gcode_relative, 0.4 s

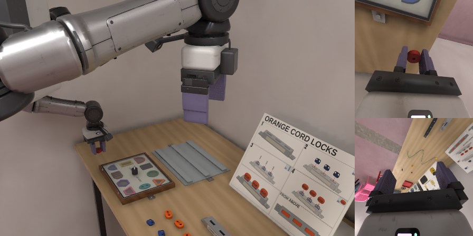R 598 -109 558, 0 0 -100, 0 100 0, 94. L -34 442 63, 0 1 -100, -60 -80 -1, 29. Base. Camera 757 -636 778, -34 85 -41, 93 36 -2

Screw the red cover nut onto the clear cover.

T2 G91 G1 X72.3 Y-21.6 Z23.6 A-0.1 B0.1 C13.1 S19.8
